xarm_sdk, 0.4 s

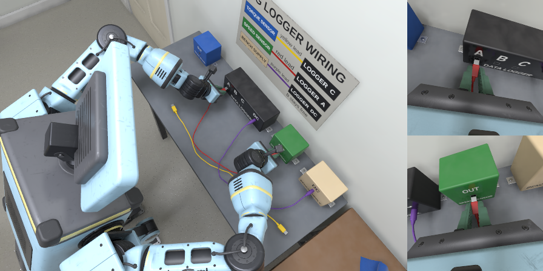R 701 -215 853, 72 0 -69, -2 -100 -1, 15. L 698 134 854, 71 1 -71, 1 -100 0, 15. Base. Camera 277 -370 1836, 22 34 -91, 83 -55 0
right.set_servo_cartesian([700.8, -214.7, 853.2, -178.9, -46.0, -1.8])
right.set_gripper_position(114)
left.set_servo_cartesian([698.4, 134.1, 853.6, -179.8, -45.0, 0.5])
left.set_gripper_position(115)
base.move(0.0, 0.0, 0.0)

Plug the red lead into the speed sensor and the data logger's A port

right.set_servo_cartesian([711.0, -214.7, 853.8, -178.8, -46.1, -1.9])
right.set_gripper_position(2)
left.set_servo_cartesian([708.7, 134.0, 854.2, -179.8, -45.0, 0.5])
left.set_gripper_position(0)
base.move(-0.1, 0.0, 0.0)
